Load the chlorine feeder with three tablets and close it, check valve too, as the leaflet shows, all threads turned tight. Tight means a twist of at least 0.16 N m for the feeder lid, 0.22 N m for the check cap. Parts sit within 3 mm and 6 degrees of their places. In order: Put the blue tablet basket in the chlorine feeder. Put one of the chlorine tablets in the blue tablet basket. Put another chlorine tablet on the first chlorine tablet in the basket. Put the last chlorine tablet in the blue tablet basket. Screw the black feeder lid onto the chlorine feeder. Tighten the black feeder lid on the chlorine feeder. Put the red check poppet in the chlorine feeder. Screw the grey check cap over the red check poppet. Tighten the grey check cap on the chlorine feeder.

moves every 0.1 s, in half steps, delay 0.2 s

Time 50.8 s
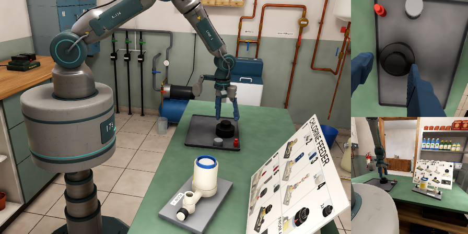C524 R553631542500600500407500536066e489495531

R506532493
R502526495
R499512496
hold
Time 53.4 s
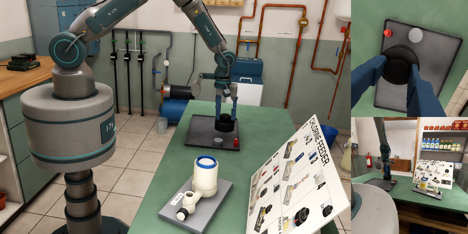C524 R549623522500600501401500515045e484486517

R464462385498460500500
R467460385498460500500
R467462385498462502500
R466464385498462502500
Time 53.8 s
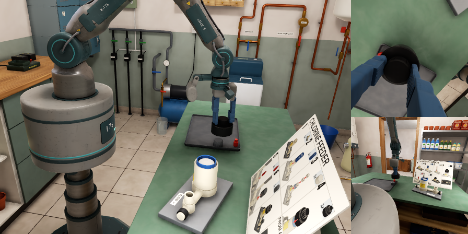C524 R542616498501600501401501485045e477479504

R468466383496462499500
R465468384496462499500
R466470387497462501500
R470474398497466501500
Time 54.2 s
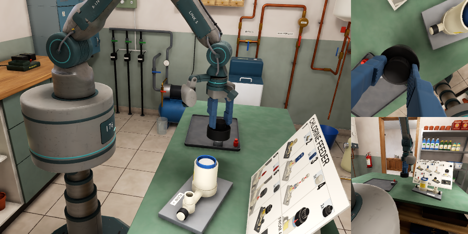C524 R535609473501600501410501457045e470475492

R475480416497472501500
R483486441497480500500
R490490464497486500500
R494494485
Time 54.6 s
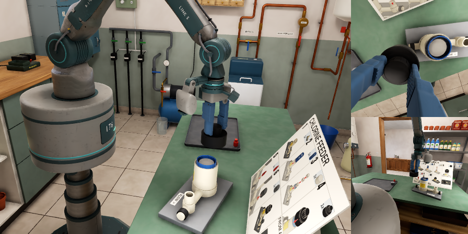C524 R529604452500600500422500437045e466475484

hold
hold
hold
hold
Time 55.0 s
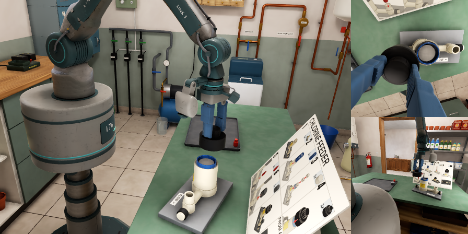C524 R529603449500600499425500434045e465475483

hold
R497496506
hold
R499496504
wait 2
R492498488501500499504
R488498471
